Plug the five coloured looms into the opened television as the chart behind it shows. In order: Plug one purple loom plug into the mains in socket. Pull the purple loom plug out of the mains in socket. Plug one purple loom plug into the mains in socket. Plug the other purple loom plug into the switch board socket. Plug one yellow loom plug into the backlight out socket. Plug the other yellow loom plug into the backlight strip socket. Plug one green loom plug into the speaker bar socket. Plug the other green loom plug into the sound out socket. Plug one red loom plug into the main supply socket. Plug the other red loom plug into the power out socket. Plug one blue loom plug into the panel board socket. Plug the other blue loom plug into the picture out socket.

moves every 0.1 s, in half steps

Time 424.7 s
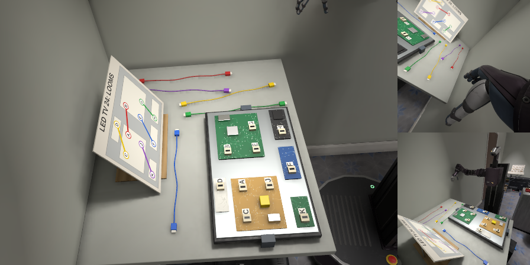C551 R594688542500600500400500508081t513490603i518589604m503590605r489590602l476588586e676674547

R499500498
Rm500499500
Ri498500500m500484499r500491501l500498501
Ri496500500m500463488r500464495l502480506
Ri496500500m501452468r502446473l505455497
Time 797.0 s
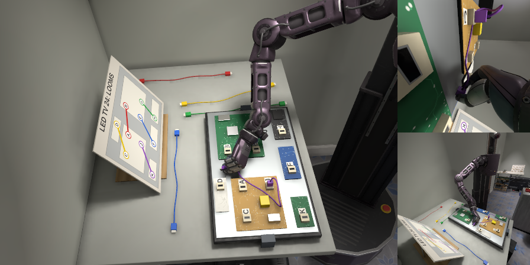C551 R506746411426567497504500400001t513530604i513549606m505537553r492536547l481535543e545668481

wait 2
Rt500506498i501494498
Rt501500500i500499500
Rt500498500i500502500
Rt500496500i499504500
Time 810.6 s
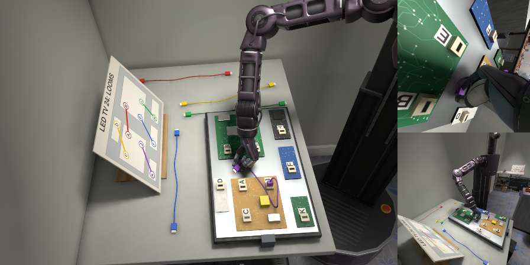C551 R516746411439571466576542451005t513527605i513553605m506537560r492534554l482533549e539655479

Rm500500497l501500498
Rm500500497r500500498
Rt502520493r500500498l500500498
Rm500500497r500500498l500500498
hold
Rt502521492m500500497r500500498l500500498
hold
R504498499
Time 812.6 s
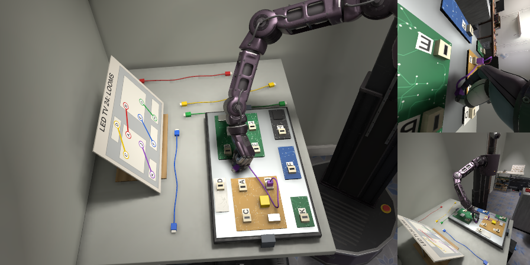C551 R516746412461586467571506430005t512528605i513552606m506538552r491536547l482535543e542662483

R496502501487518473500
R498502501491512481500
R499502502496508486500
R500502500498504493500
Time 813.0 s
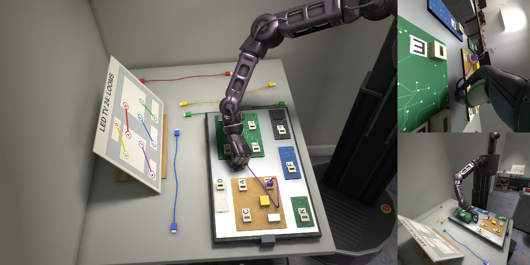C551 R515747412470589465566492425005t512528605i513552606m506538552r491536547l482535543e544665482

hold
R502500499
hold
hold
Rt501510497i502490497
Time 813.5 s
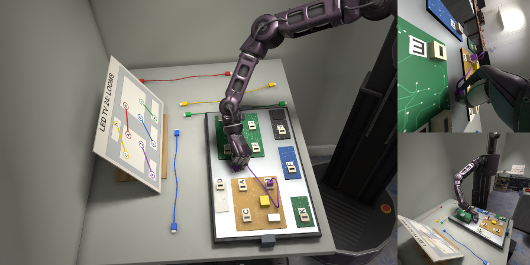C551 R515747412470589465565492425005t512528605i513552606m506538552r491536547l482535543e544666482

Rt501500500i500499500
Rt500498500i500502500
Rt500496500i499504500
Rt500495499i500505499m500500502r500500501l500500501
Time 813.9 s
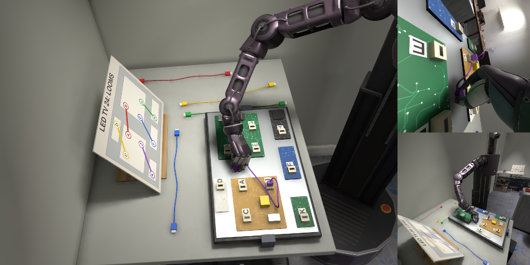C551 R516747412470589465565492425009t512524605i512555606m506538552r491536547l482535543e544666482

Rm500499506r500497503l501498502
Ri500501500m499499507r500498505l500499504
Rt501499500i500499500m499499506r500499503l500499503
Rt500501500m500500502r500500502
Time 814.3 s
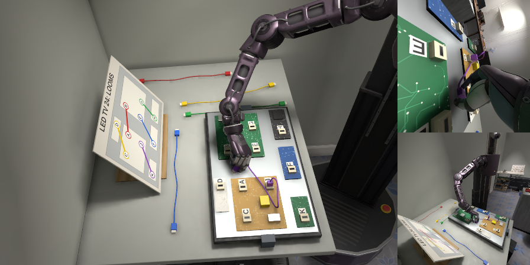C551 R515747412470589465565492425013t512521604i513558605m505536559r492534551l482533546e544666482

Rm500500502r500501503l500500501
R502500501499502504500m500500502l501500501
R504500501498504508500r500500504l501500501
R508502500496506513500m500500502r500500502l500500501
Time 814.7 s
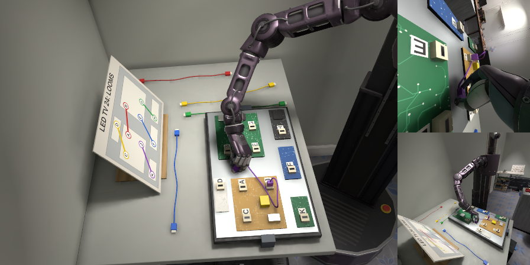C551 R516747412466587464564494423012t512522604i513557605m505536561r492534555l482533548e544666483

R510502501493506523500t501500500m500501501l500500501
R510504501492508525500l500500501
R508502502494506519500l500500501
R506502500497504511500l500500501
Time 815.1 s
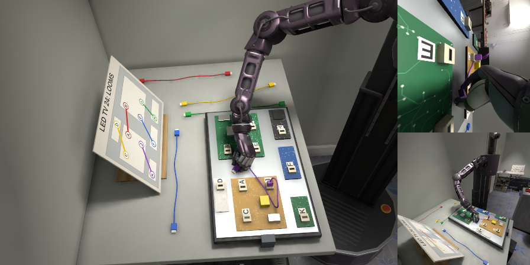C551 R517747413452579463561499421012t512522604i513557605m505537562r492534555l482533549e546667488

hold
Rl501500501
hold
hold
Rt501500501
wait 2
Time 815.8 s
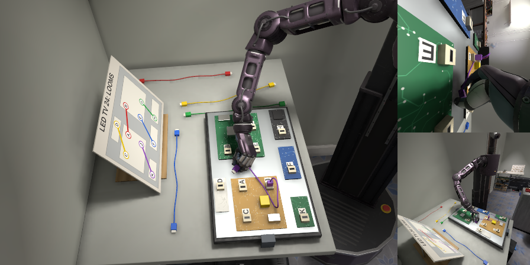C551 R517747413451579462561500421012t512522605i513557605m505537562r492534555l482533550e547667489

R500500500
hold
R500500500500496500500
R502498501499490502500t501499500
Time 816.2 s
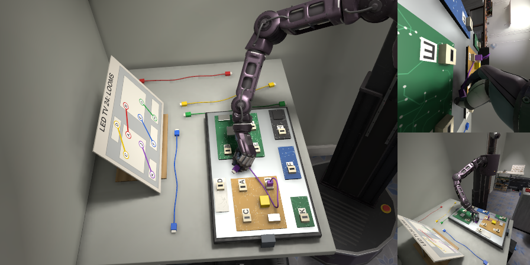C551 R517747413452579462562500422011t512523605i513557605m505537562r492534555l482533550e547667489

R505496506499480502500
R506496508499472504500
R505494510497468503500
R506496508497468503500
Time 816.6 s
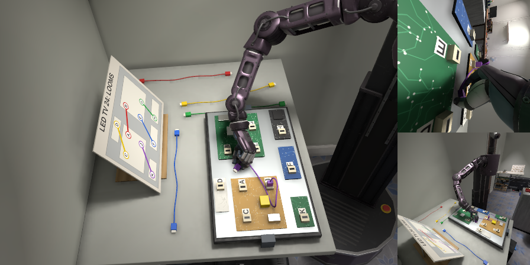C551 R518747415458577452576500435012t513522605i513557605m505537562r492534555l482533550e547667488

R505498506499474502500
R505498504499482502500
hold
hold
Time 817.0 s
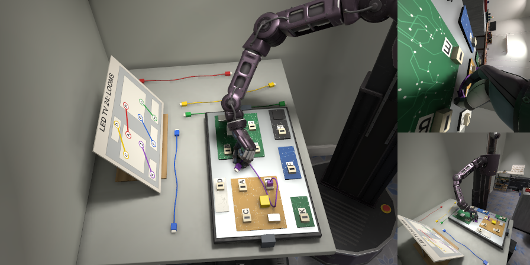C551 R518746415463576447583501444012t513522605i513557605m505537562r492534555l482533550e547668487

hold
hold
hold
hold
hold
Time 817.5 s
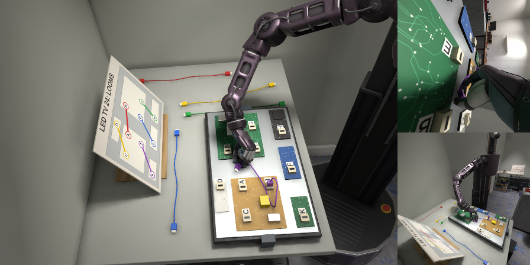C551 R518746415463576447583501444012t513522605i513557605m505537562r492534555l482533550e547668487

R501500498
hold
hold
hold
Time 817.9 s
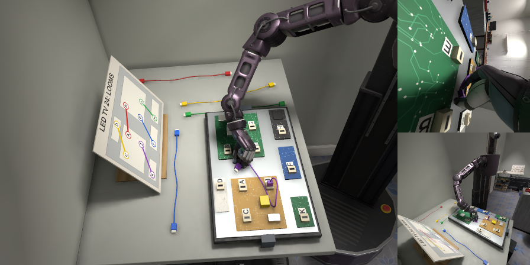C551 R518747415463576447583501444012t513522605i513557605m505537562r492534555l482533550e547668487

R502500501t499507499i500496500
R503500503
Ri500495500
Rt500504500i500500499
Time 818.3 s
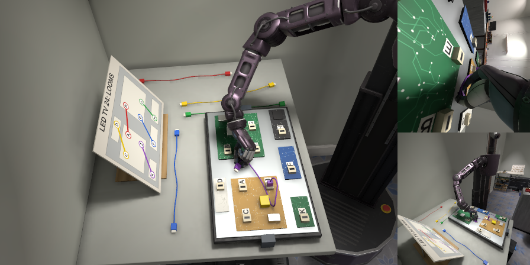C551 R518747416463576447583501444005t512528604i513553605m505537562r492534555l482533550e547668487

Rt500503500i500501500
Rt500503500
Rt500504500
hold
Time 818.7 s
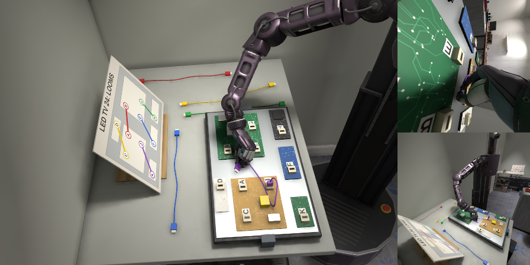C551 R518747416463576447583501444002t512531604i513555605m505537562r492534555l482533550e547668487

Rt501504500
Rt501504500
Rt501504500
Rt500504500
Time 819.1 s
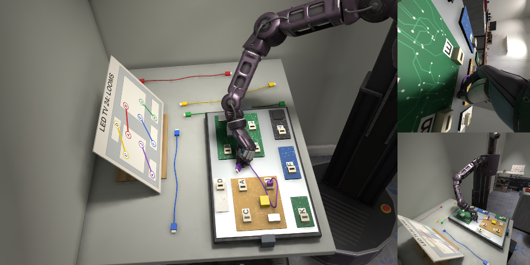C551 R518747416463576447583501444000t512535605i513555606m505537562r492534555l482533550e547668487

Rt500505500
Rt500505500
Ri500497499
Rt501506497i501493498m500500499r500500499l500500499
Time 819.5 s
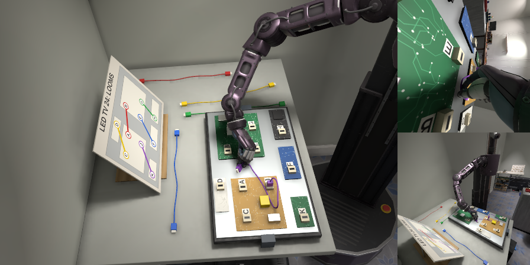C551 R518747416463576447583501444000t512538605i513554605m505537562r492534555l482533550e547668487

Rt501506498i501493499m500500497r500500497l500500498
Rt501505498
Rm500500497l500500498
Rt501506498m500500498r500500498
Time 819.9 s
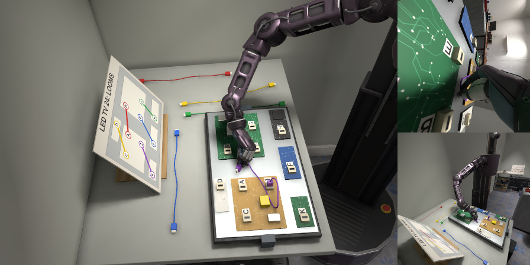C551 R518747416463576447583501444000t512538605i513552605m505537559r492534553l482533547e547668487

Ri500495499m500500498l500501498
Rt502508497i501493498m500500498r500501498
R502498499t501509497m500500498l500501498
R502496499i501493498m500500498r500501498
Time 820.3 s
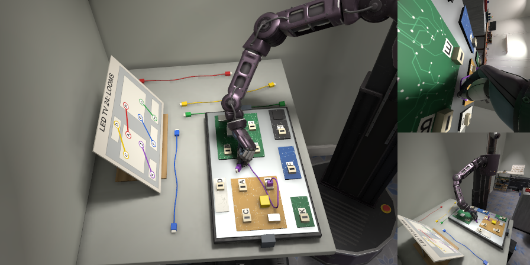C551 R518747416463576447583501444000t512537605i513551605m505537556r492535550l482534545e547668487

Rm500500498
Rm500500498r500501498l500500499
hold
hold
Rm500500499
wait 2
R502492499
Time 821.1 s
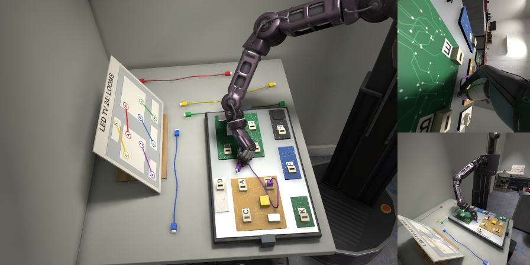C551 R518746416463576447583501444000t512538605i513551605m506537554r492536548l482534544e547667488

R502482499
R502466499501500498500
R503450497502502494500
R507434490502504486500
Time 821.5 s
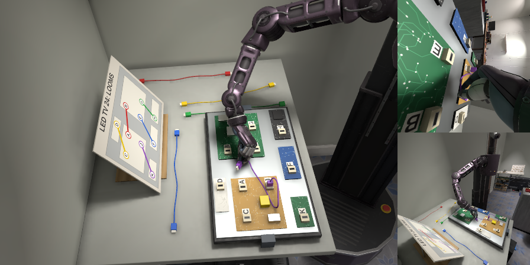C551 R519740415464577448582500443000t512538605i513551605m506537554r492536548l482534544e545662490

R512424483504504478500
R516422476507506469500t501510497i501492498r500500499
R517422470509508463500l500501499
R521424465510510461500
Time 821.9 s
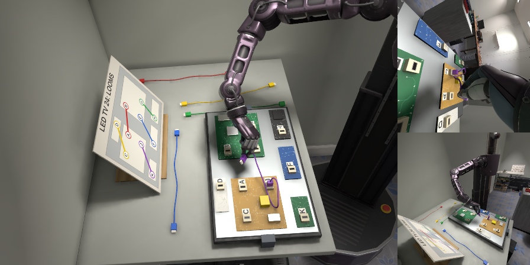C551 R522725411478585453578486439000t512538605i513551606m506537554r492536548l482535544e542653490

R524430461512510462500t501509497i501493498
R529438459513512462500m500500501r500500501l501499501
R531446453515512465500
R538456445517514465500
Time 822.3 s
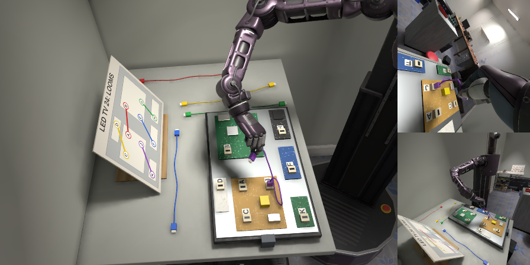C551 R528712403498593462568473431000t512538605i513551606m506537554r492536548l482534544e539650487

R541468439519516466500m500500501
R547480433520516468500r500499501
R551490430522516469500
R555500429525514472500
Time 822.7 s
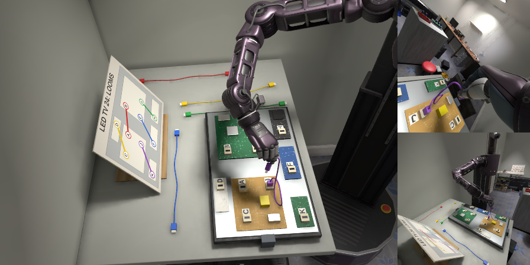C551 R537708390516596475553470420000t512538605i513551606m506537555r492535549l482534544e537653477

R556510433528512475500
R556516440530510476500t502509497
R552518447532508476500
R547522456534508477500
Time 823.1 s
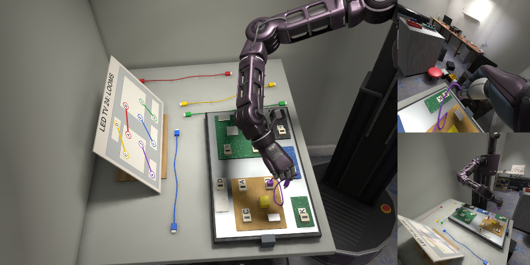C551 R549711378532595494543480412000t512538605i513551606m506537555r492535549l482534544e537657462

R541526460535508479500
R536528465533508481500
R533532466533510481500
R533534466535512481500
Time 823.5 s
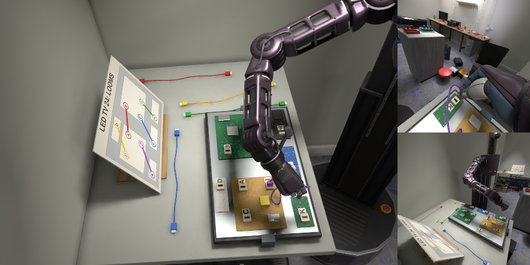C551 R556716371546587515535497406000t512538605i513551606m506537555r492535549l482534544e540660447

R533536468534512483500
R530540471529510486500
R524542476524508490500
R517544484516506494500
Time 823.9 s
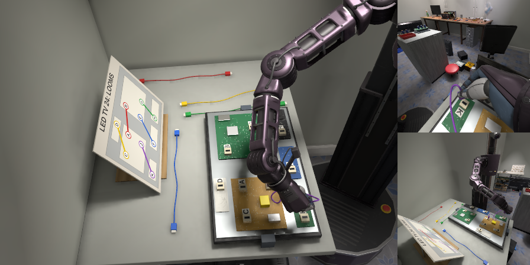C551 R562724366557577529529514405000t512538605i513551606m506537555r492535549l482534544e546664434

R511540493509504497500
R505532497
R502520501
R502508501
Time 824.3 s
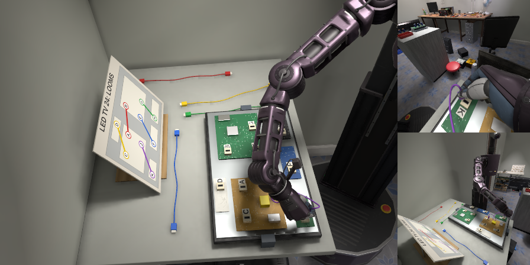C551 R563732365559575531528518406000t512538605i513551606m506537555r492535549l482534544e550668429

R502502501
hold
hold
hold
R502498501499506502500t502511496i502491497r500501499
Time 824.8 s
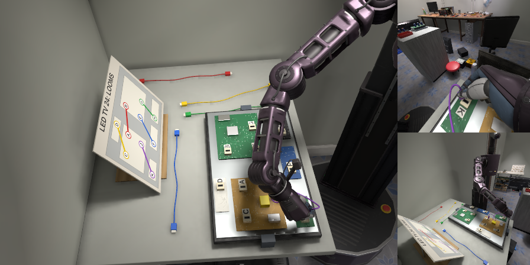C551 R563732365559575531528518406000t512538605i513551606m506537555r492535549l482534544e550668429

R501498502499512502500t502512496i502490497m500500499
R501500504499522502500r499501498l500501499
R501502504498530501500
R501502504498536501500m500500499
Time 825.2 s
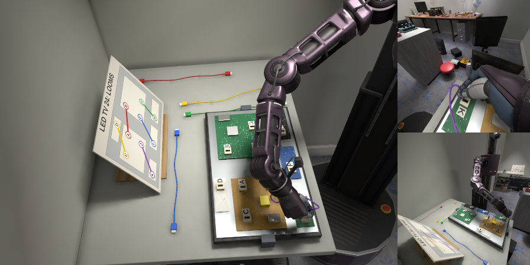C551 R563732365561576522514518403000t512538605i514551606m506538554r491536548l482535544e547667435

R501502504498540499500
R501500504498540501500m500500499
R501500502498540501500e477472535
R504500501498540501500
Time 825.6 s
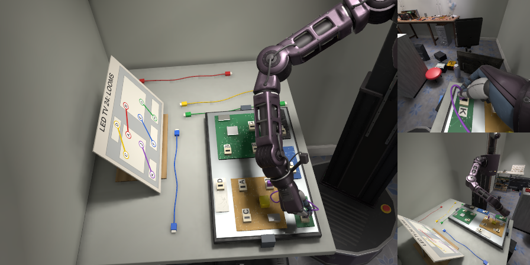C551 R563732365564576504486516402000t512538605i514551606m506538554r491536548l482535543e542665445

R501502502498540501500
R501502504499542502500
R498504506499542502500
R499504504499538502500
